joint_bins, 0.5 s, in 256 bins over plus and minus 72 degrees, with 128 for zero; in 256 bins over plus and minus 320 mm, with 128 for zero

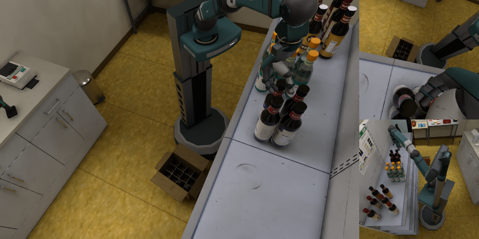R joints 14 40 32 104 166, 664 -154 1546, 66 -1 -75, -75 -2 -66, 55, tips 15 12 124, 21 82 125, 4 82 125. Torso joints 910. Base. Camera 900 -599 2104, -49 21 -85, 53 84 -10

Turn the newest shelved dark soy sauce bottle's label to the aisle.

128 129 127 128 133 146 128 128 128 128 128 128 128 128 128 128 128 128 128
